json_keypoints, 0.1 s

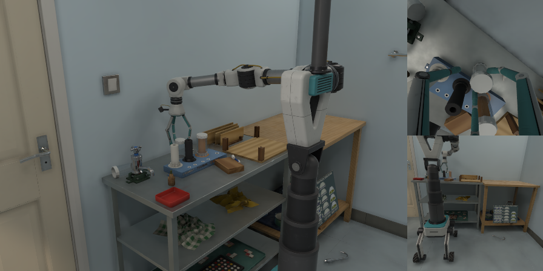R 702 31 922, 0 0 -100, 11 -99 0, 72, tips 0 -47 199, 35 20 199, -35 19 200. Base. Camera -604 1181 1506, 66 -68 -30, -72 -69 -1
{"arm": {"points": [702.5, 30.3, 1041.5, 697.2, 76.2, 921.7, 707.5, -14.9, 921.4], "thumb": [0.0, -47.0, 199.4], "index": [34.7, 19.9, 199.0], "middle": [-34.9, 19.4, 200.1]}, "base": [0.0, 0.0, 0.000]}

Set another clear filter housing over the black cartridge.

{"arm": {"points": [703.4, 22.9, 1043.2, 698.1, 69.6, 923.5, 708.4, -22.3, 922.9], "thumb": [0.0, -45.0, 199.4], "index": [34.8, 20.7, 199.0], "middle": [-36.1, 20.2, 200.0]}}
